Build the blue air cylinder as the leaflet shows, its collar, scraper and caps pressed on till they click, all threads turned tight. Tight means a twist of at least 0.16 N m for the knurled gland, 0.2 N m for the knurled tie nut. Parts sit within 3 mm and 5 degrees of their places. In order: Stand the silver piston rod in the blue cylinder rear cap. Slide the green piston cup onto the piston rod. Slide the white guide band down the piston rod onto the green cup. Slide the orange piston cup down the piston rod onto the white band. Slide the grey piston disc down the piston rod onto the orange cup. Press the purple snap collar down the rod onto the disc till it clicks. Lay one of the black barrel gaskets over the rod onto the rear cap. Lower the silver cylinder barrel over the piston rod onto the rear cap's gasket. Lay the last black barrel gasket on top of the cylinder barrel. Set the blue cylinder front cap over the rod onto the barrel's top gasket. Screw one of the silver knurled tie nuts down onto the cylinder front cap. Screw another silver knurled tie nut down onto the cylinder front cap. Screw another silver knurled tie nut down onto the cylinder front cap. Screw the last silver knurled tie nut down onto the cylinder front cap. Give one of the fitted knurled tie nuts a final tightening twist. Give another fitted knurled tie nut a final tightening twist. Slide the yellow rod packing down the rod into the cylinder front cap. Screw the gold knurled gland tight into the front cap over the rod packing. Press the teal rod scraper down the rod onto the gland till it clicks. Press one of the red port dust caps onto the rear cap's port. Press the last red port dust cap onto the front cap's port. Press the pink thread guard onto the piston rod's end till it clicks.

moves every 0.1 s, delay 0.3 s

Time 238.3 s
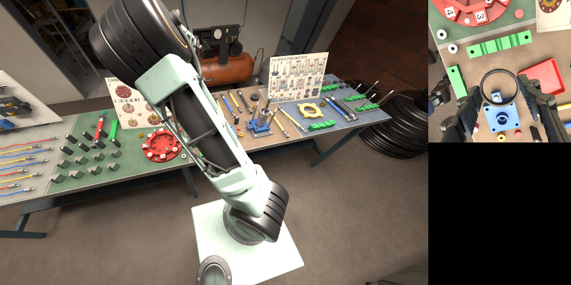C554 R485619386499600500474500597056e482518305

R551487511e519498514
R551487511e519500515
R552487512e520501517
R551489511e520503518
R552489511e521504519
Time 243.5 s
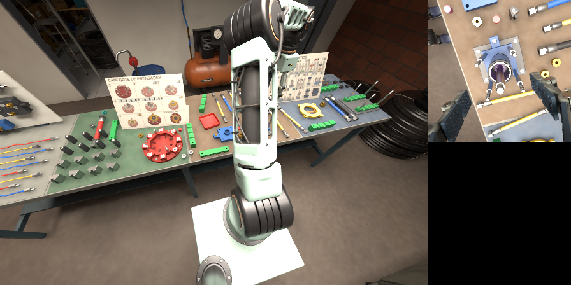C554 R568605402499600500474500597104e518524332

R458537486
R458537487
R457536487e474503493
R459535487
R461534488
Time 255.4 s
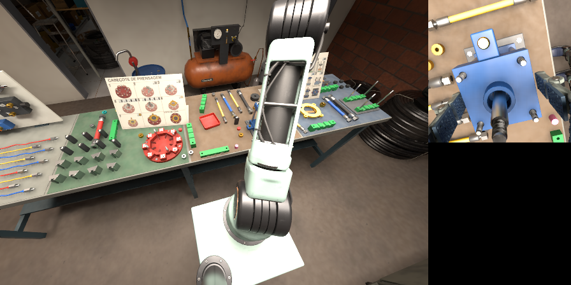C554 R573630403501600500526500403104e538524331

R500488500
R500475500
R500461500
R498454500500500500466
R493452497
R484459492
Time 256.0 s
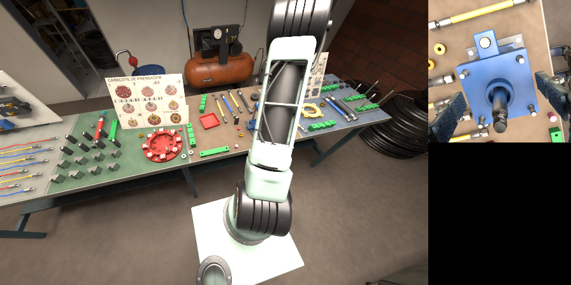C554 R573624403501600500526500403104e538521328

R470483486
R458507480
R453519477499499500500
R452520477
R452519476
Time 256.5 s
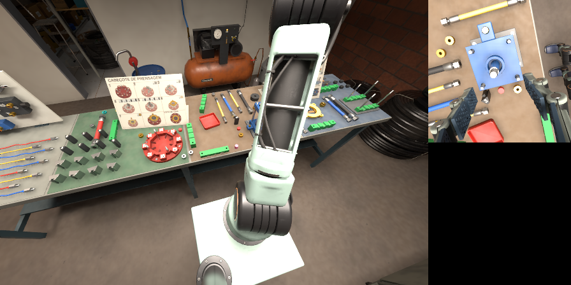C554 R563606398501600501526501403070e532512318

R452519477
R452519477e483493486
R453519477
R453518476
R453519476
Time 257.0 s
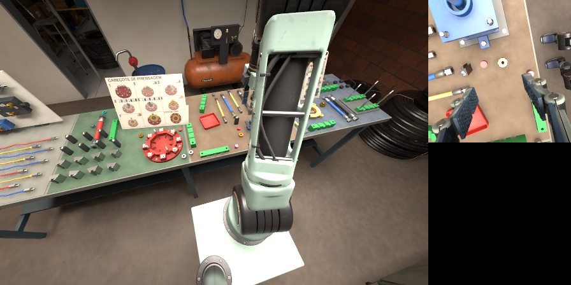C554 R537617386501600501526500404070e523506308

R452519476
R452519477
R452519476
R453519477
R452519476
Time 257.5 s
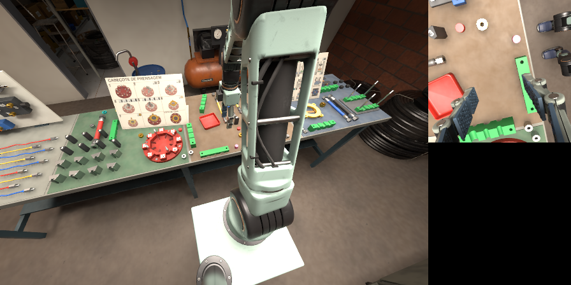C554 R511628373501600501526500404070e516504303

R452519477
R453519477
R454518477e476507500
R456517478
R460516480
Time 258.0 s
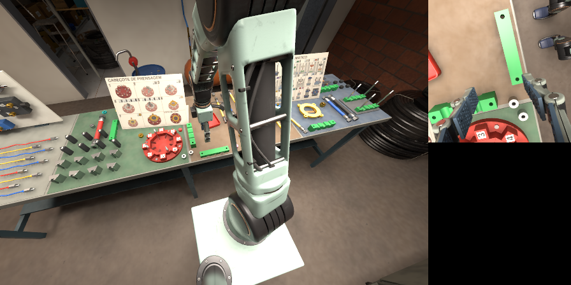C554 R485638360501600500526500404070e506506303

R467513484
R474511487
R481507491
R488505494
R495502498
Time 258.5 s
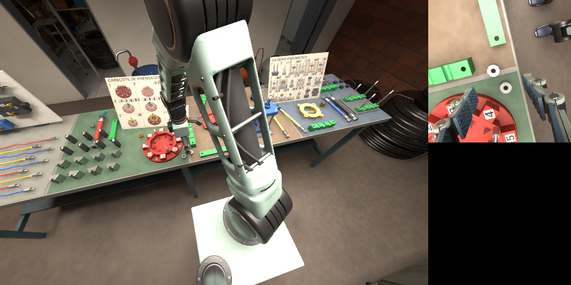C554 R464647349501600500526500404070e494510302

hold
hold
hold
R500509500500500501466
R501519500
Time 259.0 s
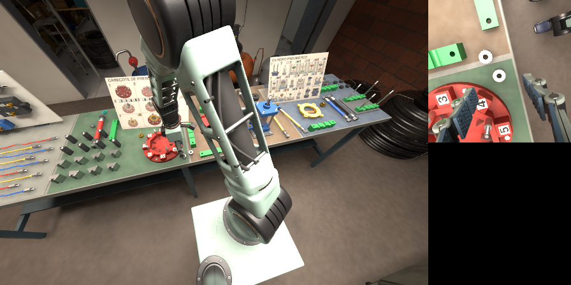C554 R460648347500600500526500404070e493511302

R501525500
R500525500
R500524499
R500522500
R500517500
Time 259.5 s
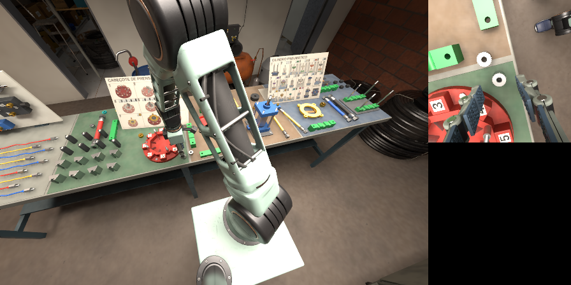C554 R460656347500600500526500404037e489515308

R500511500
R500505500
hold
hold
hold
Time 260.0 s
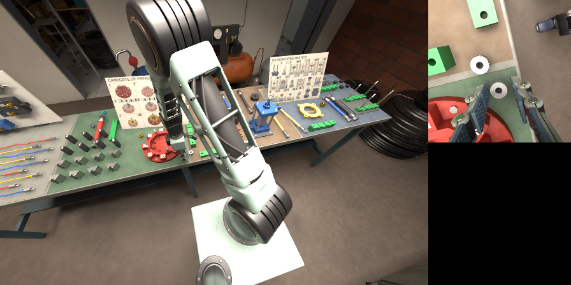C554 R460666347500600500527500404036e486520312

R500500500500500500477
hold
hold
hold
hold
hold
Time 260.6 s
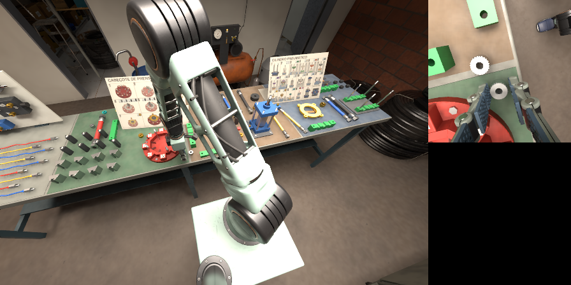C554 R460666347500600500527500404025e486520312

hold
hold
hold
hold
R500488500
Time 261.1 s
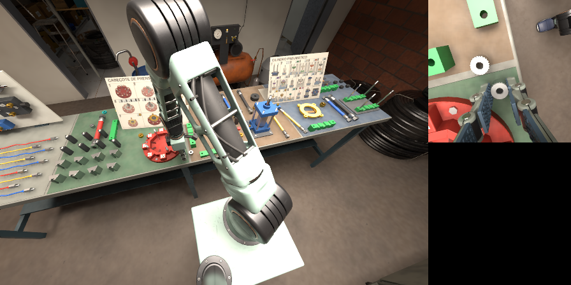C554 R460666347500600500527500404024e486520312

R501475500
R506464502e516480480
R514459506500498500500e522478479
R528463512500496500500
R543473517499494500500
R549480519499493500500
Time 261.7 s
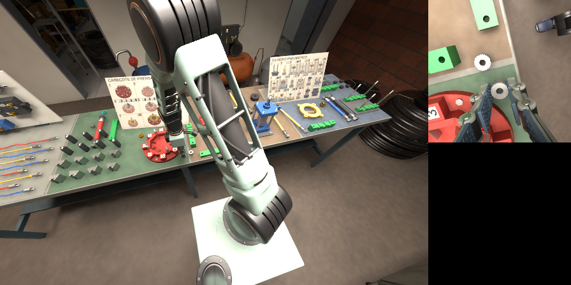C554 R462654348499600501527501404024e493512305

R549482520500494499500
R550482519500493499500
R550482519500493499500
R551482521500493499500
R549482520500493500500
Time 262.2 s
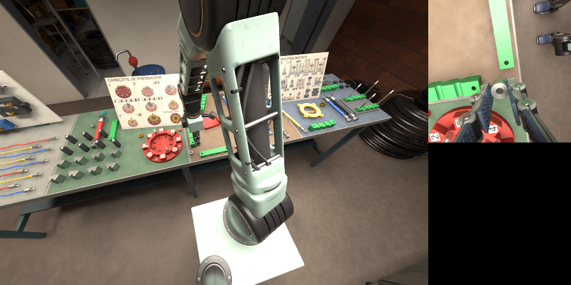C554 R485641357499600500537500407024e509505303

R548482519500494500500
R550482519500494499500
R550482520500493499500
R549482520500493500500e511501504
R550482520500493500500
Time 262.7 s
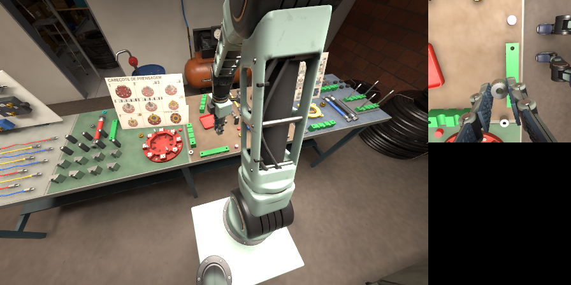C554 R512631368499600500549500413024e520504302

R550482520501493499500
R549483520501493499500
R549484521500493499500
R547486521500493500500
R542489520500494500500
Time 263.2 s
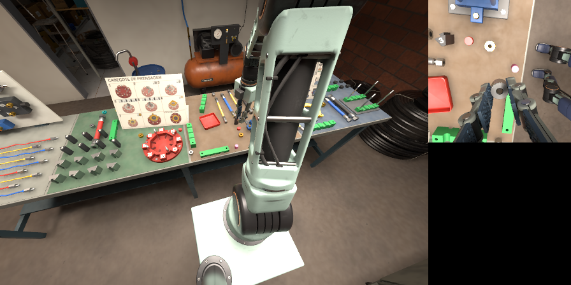C554 R539621378499600500560500420024e528505306

R536491518501495499500
R528495515501496499500
R519497511500497499500
R511498507500498500500
R505499503
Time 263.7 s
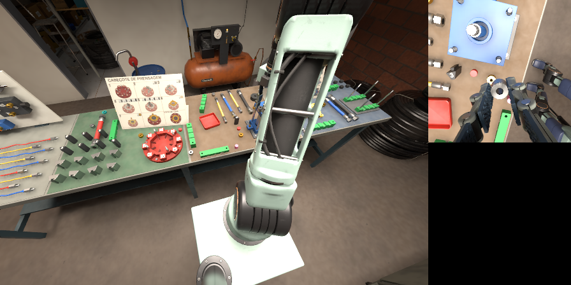C554 R562614389500600500569500428024e535510314

hold
hold
hold
R500505500
R500510501
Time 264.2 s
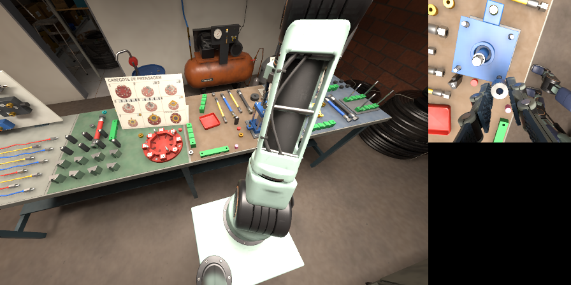C554 R566614392500600500571500429024e537511316

R500511501500500499500
R500508501
R500506500
R500506500
R500507500
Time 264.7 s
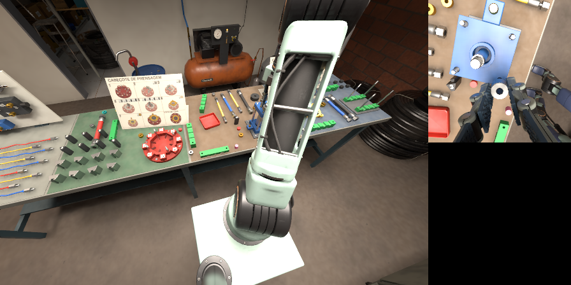C554 R566618392500600499571499429024e537512317

R500507499
R500505499
hold
hold
R500503500500524500500
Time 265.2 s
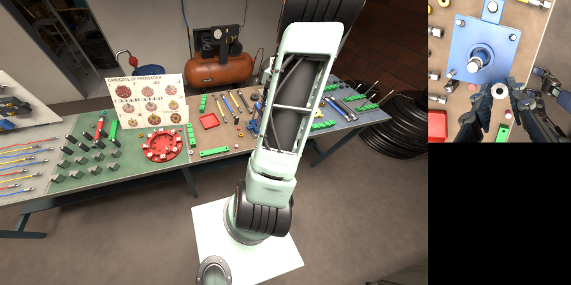C554 R566621392501600500571499429024e537513319

R500503500500548500500
R500503500501558500500e485502505
R500503500501559500500
R500502500500560500500
R500502500500560500500
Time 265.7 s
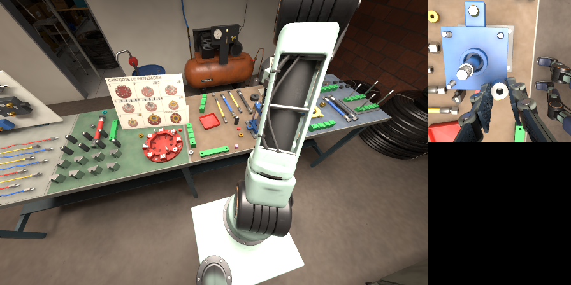C554 R566621392500600500534500406024e534513320

R500502500500559499500
R500502500500559499500
R501502500500560500500e483506508
R501502500500559500500
R500502500499558499500
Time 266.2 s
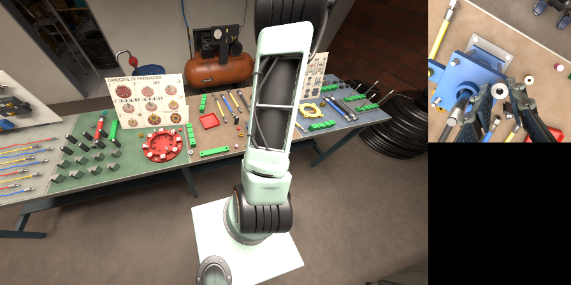C554 R566621392500600500431500427024e527515322

R500502500499560499500
R500502499500559499500
R500502499500557499500
R501502499500544500500e485509508
R501502500500529500500
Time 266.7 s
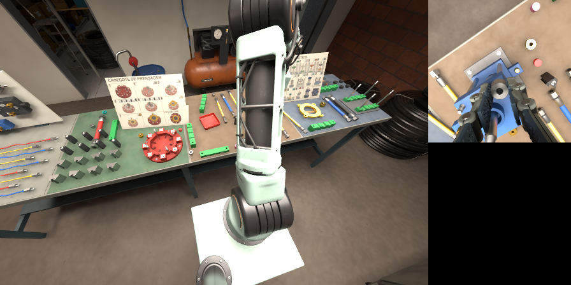C554 R566621392500600500404500526024e519518326

R500502500499522499500
R501502500499520500500
R501502500500520500500
R500502500500523499500
R501502500499536499500
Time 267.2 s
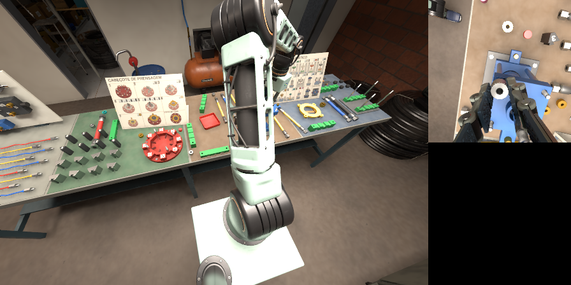C554 R566621392500600500439500579024e514521328

R501502499500551500500
R501502500500558499500
R501502500499559499500e483517511
R501502500500560499500
R501502500500558499500
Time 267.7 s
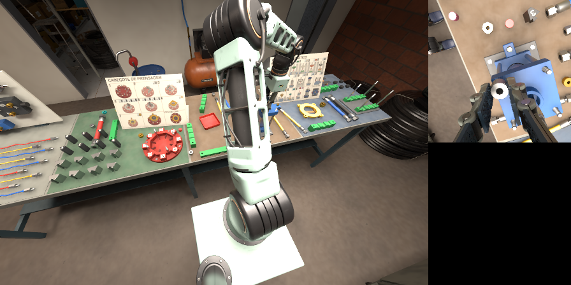C554 R566621392500600501501499600024e509525331

R501502500499559500500e485519511
R501502500499558500500
R501502500500543499500
R501501500500528499500
R501501500499521500500
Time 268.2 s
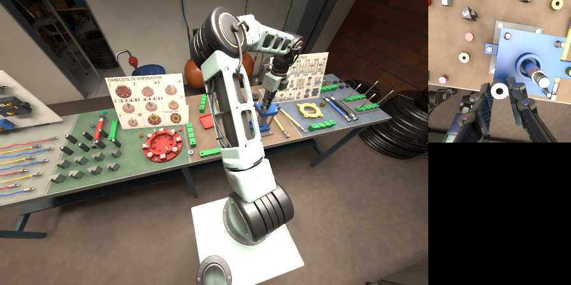C554 R566621392500600500589500545024e501534336

R502501500500521500500
R501501500500520499500e495509504
R501501500500519499500
R502501500500512500500
hold
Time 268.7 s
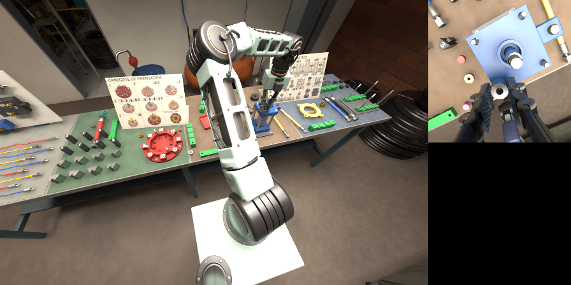C554 R566621392500600500600500496024e499537337

hold
R500500500
hold
hold
hold
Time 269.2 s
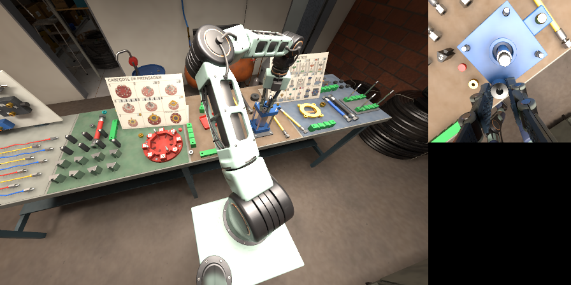C554 R566621392500600500598500483024e498538338

R501501500500476500510
R502501500500451500506
R502501500500441500500e511485493
R500500500500441500500
R499500500500441500500
R500500499500440500500
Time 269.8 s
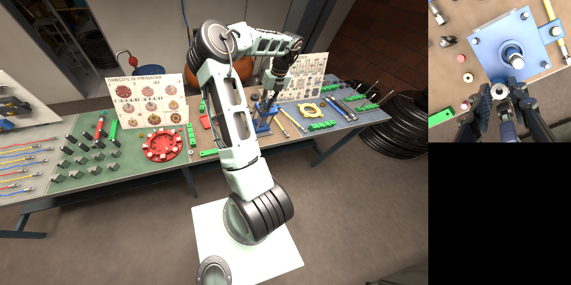C554 R566621392500600500596500528030e501533336

R500500500500440500500
R499500500500440500500e513487492
R499500500500442500500
R500500500499441500500
R500499500500440500500
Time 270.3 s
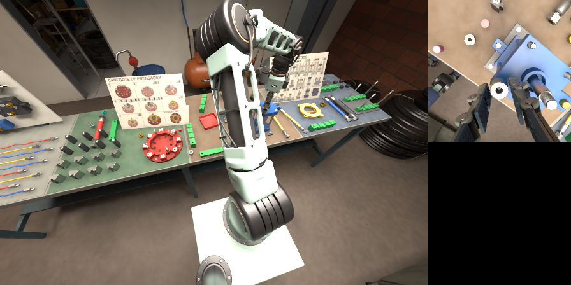C554 R566621392500600500517500599030e509525331

R500499500500440501500
R500500499500441501500e514493494
R500500500500440500500
R500500500500441500500
R500500500500440500500
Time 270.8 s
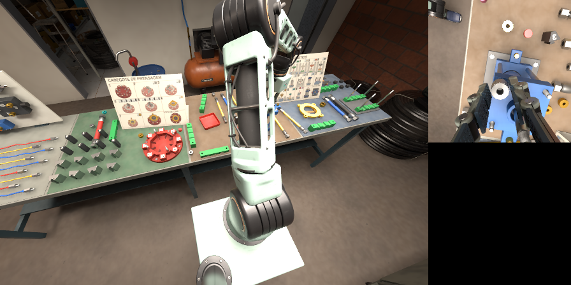C554 R566621392500600500420500559030e518519326

R501500500500441500500
R499500500500442500500
R500500500500441500500
R500500500500441500500e512497496
R500500501500441501500
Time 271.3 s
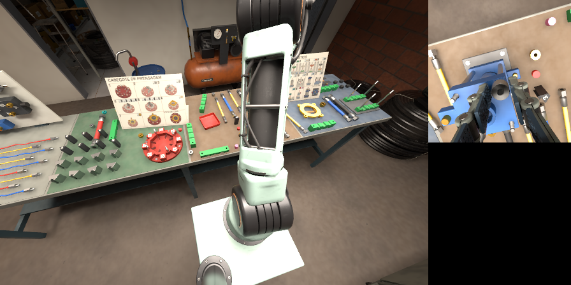C554 R566621392500600500411500454030e526515322

R499500501500440500500
R500500500500442500500
R500500499500449500484
R500500500500490500500
R500500500500534500500e490502504
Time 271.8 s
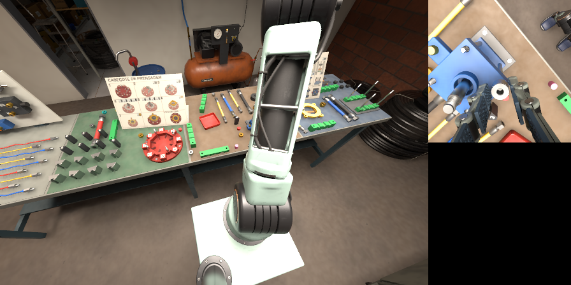C554 R566621392500600500502500400030e533513320

R500500500500556500500
R500500500500559500500
R500500500500559500500
R500500500500560500500
R500500500500559500500e484505507
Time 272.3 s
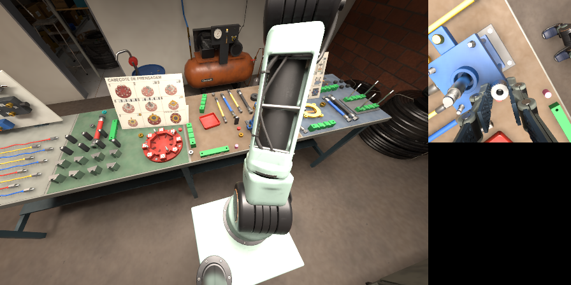C554 R566621392500600500475500403024e530514321

R500500500500560499500
R500500500500560499500
R501500500500559500500
R501500500500560500500
R501500500500559499500e482509509
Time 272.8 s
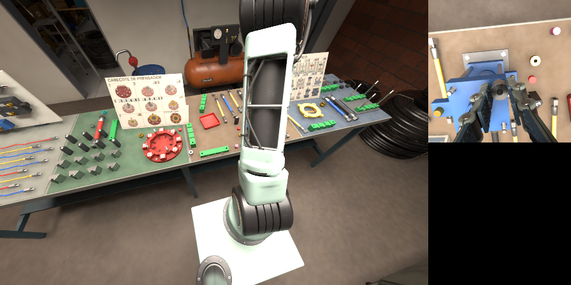C554 R566621392500600500402500479024e522516324

R501499500500559499500
R501499500500560499500
R501499500500559499500
R501499500500560499500e483514510
R502499500500561499500
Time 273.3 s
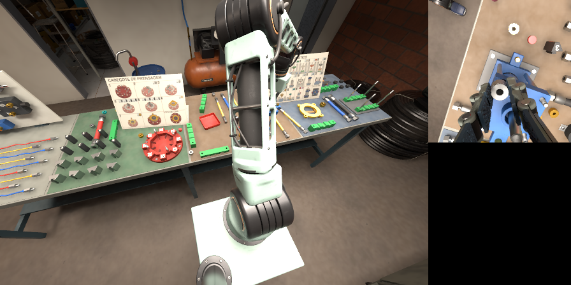C554 R566621391500600500438500579024e514521328

R502499500499559499500
R502499500499559499500e484517511
R502499499500559499500
R502499499500559499500
R502499499499559499500e487519510
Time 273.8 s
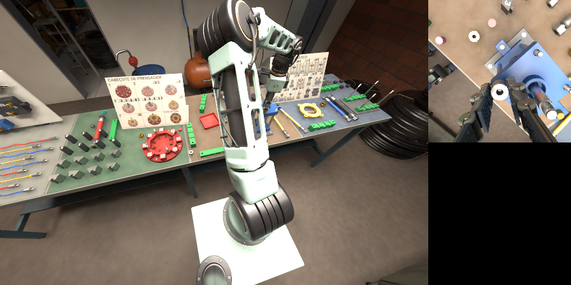C554 R566621392500600500544500590024e505528333

R502499499500559499500
R502499499500555499500
R502499499500535500500
R502499499499513499500e497507504
hold
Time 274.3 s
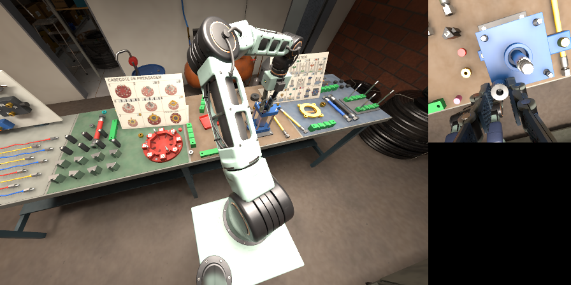C554 R566621392500600501600500502024e499537337

hold
R502499499500475500510
R501499499500450500506
R501499499500440500500e510483491
R500500499500440500500
